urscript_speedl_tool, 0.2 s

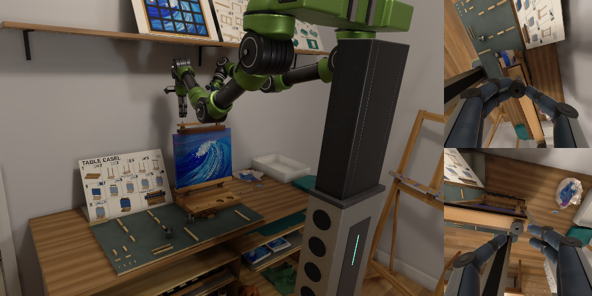R -6 271 1605, 8 99 -11, 61 4 79, 36, tips 0 -27 146, 12 26 147, -12 26 147. L -180 285 1470, 8 99 -11, -23 13 96, 19, tips 0 18 144, 12 -18 146, -12 -17 146. Base. Camera 773, 2 29 96, 100 -6 0

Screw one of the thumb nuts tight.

speedl(in_tool([0.000, 0.000, 0.000, 0.00, 0.00, 0.00]), a=5) # right
rq_move(182) # right
set_thumb([0.000, 0.000, 0.000]) # right
set_index([0.000, 0.000, 0.000]) # right
set_middle([0.000, 0.000, 0.000]) # right
speedl(in_tool([-0.001, 0.000, 0.012, 0.00, 0.00, 0.00]), a=5) # left
rq_move(247) # left
set_thumb([0.000, 0.000, 0.000]) # left
set_index([0.000, 0.000, 0.000]) # left
set_middle([0.000, 0.000, 0.000]) # left
set_base([0.000, 0.000, 0.00])
